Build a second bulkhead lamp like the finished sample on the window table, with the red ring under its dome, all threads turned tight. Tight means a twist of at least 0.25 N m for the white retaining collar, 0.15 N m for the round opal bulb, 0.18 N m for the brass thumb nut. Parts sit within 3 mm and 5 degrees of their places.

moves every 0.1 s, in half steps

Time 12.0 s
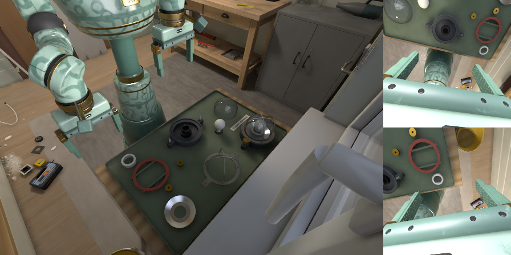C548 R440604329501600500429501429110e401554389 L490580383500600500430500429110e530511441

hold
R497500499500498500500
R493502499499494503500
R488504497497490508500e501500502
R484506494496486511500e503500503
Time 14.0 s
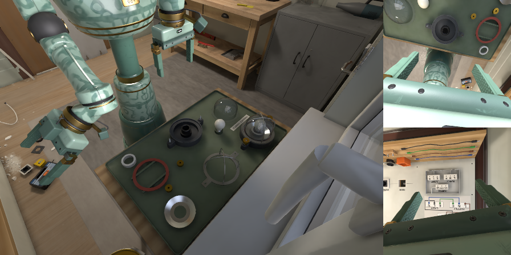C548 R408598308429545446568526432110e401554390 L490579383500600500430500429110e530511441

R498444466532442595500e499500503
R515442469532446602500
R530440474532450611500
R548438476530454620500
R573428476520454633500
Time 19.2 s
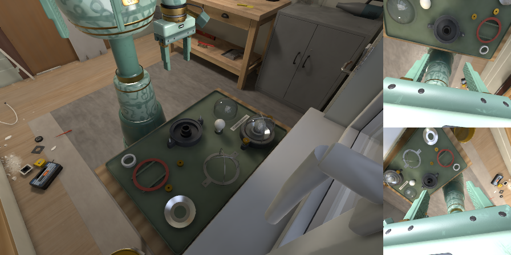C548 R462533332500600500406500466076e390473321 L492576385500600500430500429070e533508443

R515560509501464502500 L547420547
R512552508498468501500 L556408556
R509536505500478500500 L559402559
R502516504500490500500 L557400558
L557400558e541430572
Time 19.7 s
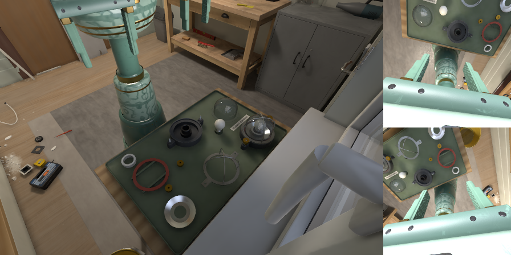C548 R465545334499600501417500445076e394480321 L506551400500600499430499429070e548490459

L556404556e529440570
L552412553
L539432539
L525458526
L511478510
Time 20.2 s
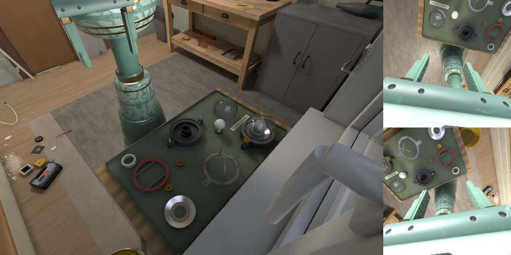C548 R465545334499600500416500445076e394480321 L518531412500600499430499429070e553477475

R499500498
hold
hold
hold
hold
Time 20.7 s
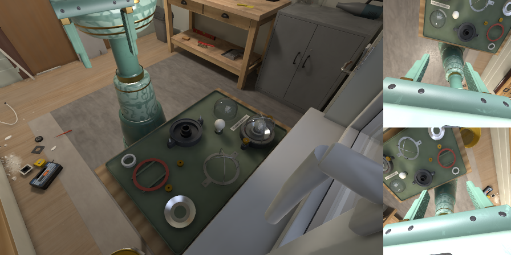C548 R465545334499600500416500445076e394480321 L518530412500600500430500429070e553476476

R499498503
hold
hold
L499500503
R500502500e500504500 L499502503e501500502
R500508500e500510500 L501508502e498502501
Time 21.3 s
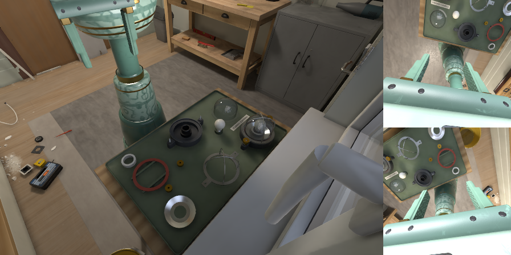C548 R465545334499600500416500445076e394480321 L518530412500600500430500429070e553476476

R498516501e500516500 L500516500e500504500
R498522501e500520500 L500522500e497508499
R500528500e500526500 L500528500e497516499
R499534503e500534500 L498534501e500526500
R501536502e500536500 L498538501e500528500
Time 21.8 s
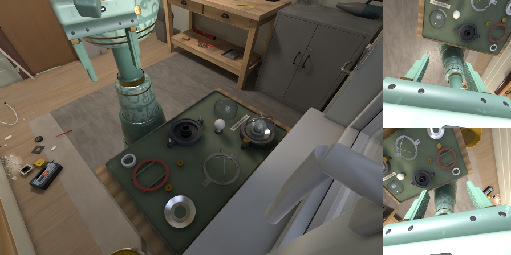C548 R465553334500600500416500445076e394487321 L518538412500600500430500429070e553480476

R500544500e500540500 L498544501e500532500
R498552501e500548500 L501550502e500540500
R500540500e500540500 L500540500e500534500
R500534500e501534497 L500536500e500530500
R498538501e499538498 L498538501e500532500
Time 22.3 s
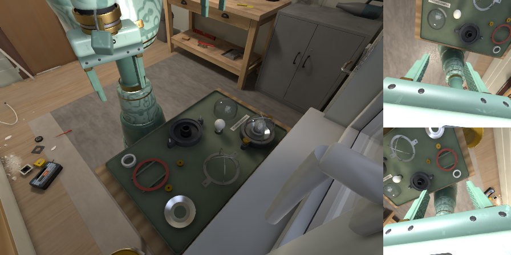C548 R465566334499600500416500445076e394498321 L518551412500600500430500429070e553490475

R498544501e499544498 L498542501e500538500
R500542500e499544498 L500542500e502538499
R500540500e502540499 L500540500e500534500
R500542500e501540497 L501542502e502536499
R501542502e501544497 L499544503e502540499
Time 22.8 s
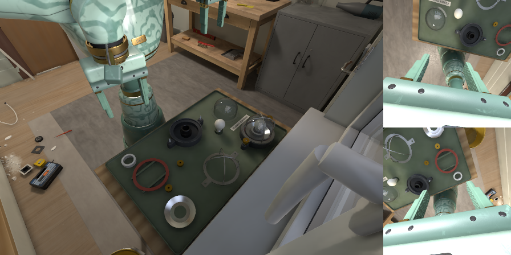C548 R465578334499600500416500445076e394510321 L518563412500600500430500429070e553500475

R499542503e499544498 L498542501e502540499
R498540501e499540498 L500538500e502536499
R500538500e501538497 L500538500e502536499
R500540500e501540497 L500542500e502538499
R500544500e501544497 L500546500e503540497
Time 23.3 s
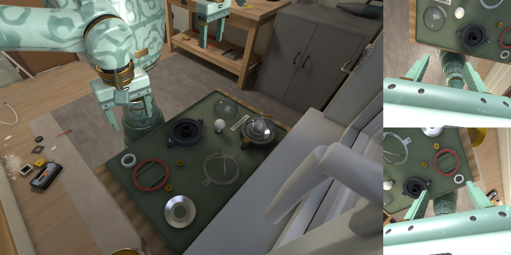C548 R465589334499600500416500445076e395521320 L518575412500600500430500429070e554511475

R500540500e501540497 L500538500e503536497
R498536501e501536497 L498534501e502532499
R498536501e501538497 L499536503e502534499
R501534502e501536497 L501534502e504532498
R501528502e501530497 L500528500e503528497
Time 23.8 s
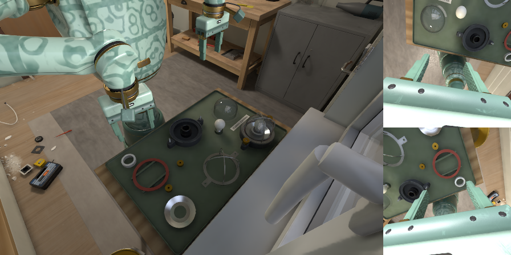C548 R465600334499600500416500445076e395532319 L519585412500600500430500429070e554520474

R499528503e501528497 L498528501e503526497
R498530501e500530496 L498530501e503526497
R500536500e500536496 L500536500e503534497
R500538500e502540495 L500538500e505538496
R500540500e500540496 L500540500e505538496
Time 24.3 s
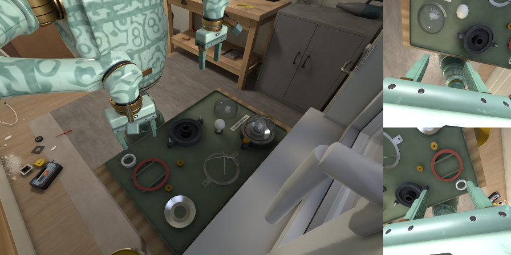C548 R465609334499600500416500445076e395541318 L518595412500600500430500429070e555529473

R498536501e500538496 L500536500e505534498
R498536501e502538495 L500534500e505532498
R500538500e502540495 L499538503e505536496
R500538500e502538495 L499538503e505536496
R500536500e502538495 L500536500e505534496
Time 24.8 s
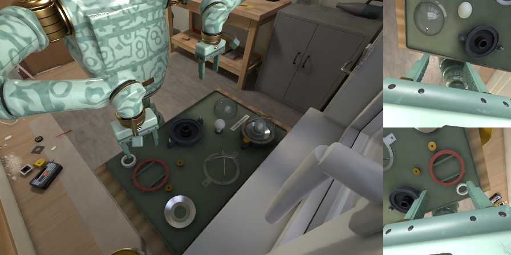C548 R465620334499600500416500445076e395552317 L519605412500600500430500429070e557539473

R498536501e502538495 L500538500e506534495
R499538503e502538495 L500540500e506534495
R501536502e502536495 L498534501e506532495
R500532500e502534495 L498530501e505530496
R500530500e501532493 L500530500e505528496
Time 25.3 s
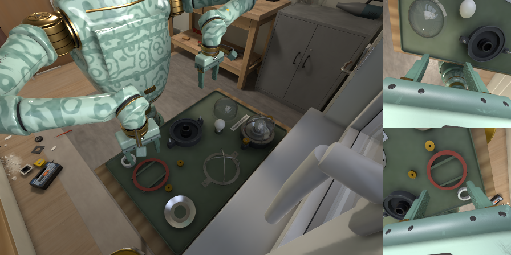C548 R465630334500600500416500445076e396562315 L518615412500600500430500429070e558548471

R498536501e501538493 L500536500e506532495
R498538501e501540493 L498538501e506534495
R500534500e503536492 L500534500e506532495
R500532500e503536492 L499532503e506530495
R498528501e501536493 L499528503e506526495
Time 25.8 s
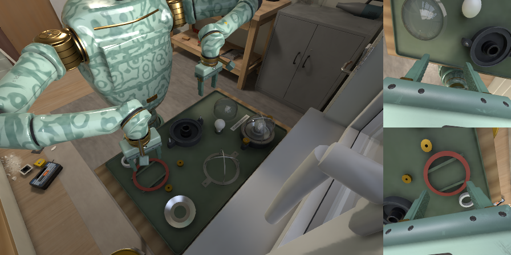C548 R465640334499600500416500445076e396573313 L518625412500600500430500429070e560557470

R500520500e501526493 L500522500e505520496
R499514503e502518495 L498516501
R499508503
hold
hold
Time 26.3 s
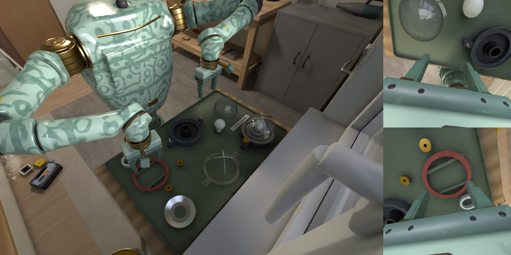C548 R465642334500600500416500445076e396577312 L518627412500600500430500429070e561560469

hold
L500502500
hold
R500506500 L500500500500504500475
R500522500500498500500 L500500500500514500500
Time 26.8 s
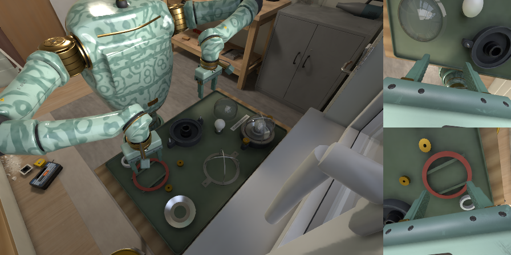C548 R465643334500600500417500445076e396577312 L518627412500600500428500431053e561560469

R500542500 L503500501500530500500
R498560501499498498500 L506500499500554500500
R498564501 L509500496500574500500
R500550500 L511500495500588500500
R500532500 L512502497500594500500
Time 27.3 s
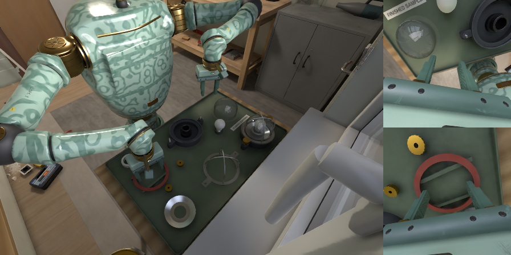C548 R465658334500600500417500444076e397585313 L521627411500600500401500488045e562565470

L512502497500596500500
L509500496500594500500
R500500500 L509500496500588500500
R500500500 L508500499499576498500
L506500499499554498500
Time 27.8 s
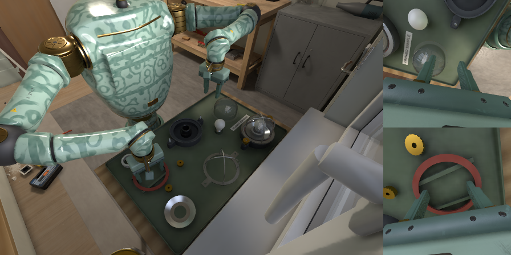C548 R465659334500600500417500444076e397586313 L523628410500600500423501563045e562571471

L502500499500532500500
L500500500500514500500
hold
hold
R500500500500500500519 L500498500
hold
